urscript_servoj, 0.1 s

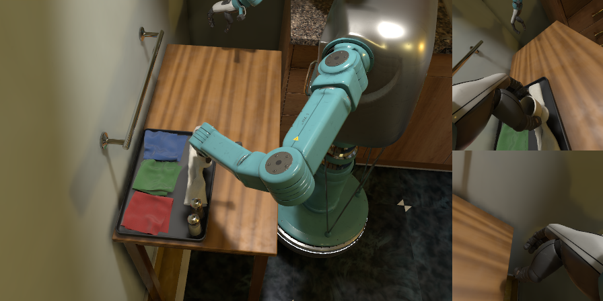R joints 99 46 -125 104 26 -52 101, 567 -258 122, 14 -2 -99, 98 -12 14, 45, tips 15 16 124, 21 77 125, 4 77 125. L joints 68 84 -89 114 98 -33 -37, 389 329 119, 0 0 -100, -57 82 0, 40, tips 15 -18 124, 21 -72 125, 4 -74 126. Torso joints 304. Base. Camera 83 983 1107, 20 -56 -81, -94 -34 0
servoj([1.7308, 0.8088, -2.1768, 1.8129, 0.4625, -0.9015, 1.7579]) # right
rq_move(134) # right
set_thumb([0.015, 0.016, 0.124]) # right
set_index([0.021, 0.077, 0.125]) # right
set_middle([0.004, 0.077, 0.125]) # right
servoj([1.1907, 1.4702, -1.5545, 1.9983, 1.7154, -0.5824, -0.6522]) # left
rq_move(149) # left
set_thumb([0.015, -0.018, 0.124]) # left
set_index([0.021, -0.072, 0.125]) # left
set_middle([0.004, -0.074, 0.126]) # left
set_torso([0.304])
set_base([0.000, 0.000, 0.0000])

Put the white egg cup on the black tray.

rq_move(135) # right
set_thumb([0.016, 0.016, 0.124]) # right
set_index([0.021, 0.076, 0.125]) # right
set_middle([0.004, 0.076, 0.125]) # right
servoj([1.1888, 1.4502, -1.5172, 1.8491, 1.9167, -0.6624, -0.9025]) # left
rq_move(188) # left
set_thumb([0.016, -0.032, 0.122]) # left
set_index([0.020, -0.065, 0.124]) # left
set_middle([0.004, -0.068, 0.124]) # left
set_base([0.000, 0.000, 0.0002])
